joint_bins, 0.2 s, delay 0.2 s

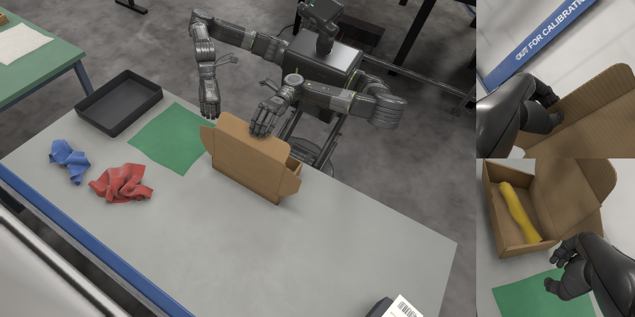R joints -47 118 77 107 109 -64 1, 492 -222 1004, 0 0 -100, 71 70 0, 25, tips 15 27 124, 21 67 125, 4 67 125, -13 67 121, -28 69 109. L joints 130 21 -99 113 27 -87 98, 582 7 1125, 79 0 -62, -62 0 -79, 0, tips 15 -40 124, 21 -54 125, 4 -54 126, -13 -54 123, -29 -57 110. Torso joints 174. Base. Camera 1175 321 1883, -50 -31 -80, -56 83 3

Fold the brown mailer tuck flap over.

128 128 128 128 128 128 128 68 128 128 128 128 128 128 128 128 128 128 128 128 128 128 128 127 128 128 128 127 128 128 0 128 128 128 128 128 128 128 128 128 128 128 128 128 128 128 128 128 128 128
